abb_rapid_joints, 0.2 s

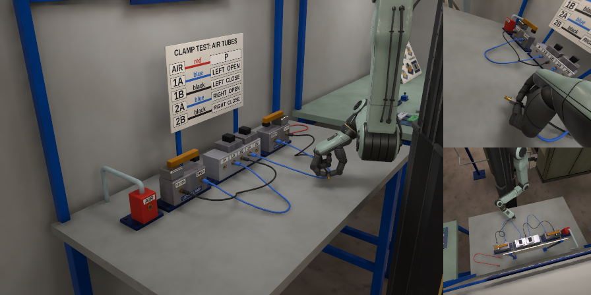R joints 99 -16 108 36 -103 -89, 160 -218 34, -1 15 -99, 100 -4 -2, 0, tips 23 43 127, 24 70 129, 8 53 78, -13 50 69. Torso joints 829. Base. Camera 407 1104 689, 9 -92 -38, -100 -8 -2
MoveAbsJ [98.8,-15.6,108.4,35.9,-103.0,-88.7], vmax, fine, tool0;
g_MoveTo 0.0;
Set_thumb [22.6,42.5,127.2];
Set_index [24.5,70.1,129.2];
Set_middle [7.9,52.7,77.7];
Set_ring [-13.3,49.7,68.9];
Set_torso [828.8];
Set_base [0.0,0.0,0.0];

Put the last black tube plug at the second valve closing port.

MoveAbsJ [98.5,-17.6,112.5,35.9,-99.2,-79.9], vmax, fine, tool0;
Set_thumb [23.6,52.5,123.2];
Set_index [25.5,61.1,125.2];
Set_middle [7.9,53.4,76.4];
Set_ring [-13.3,51.7,67.9];
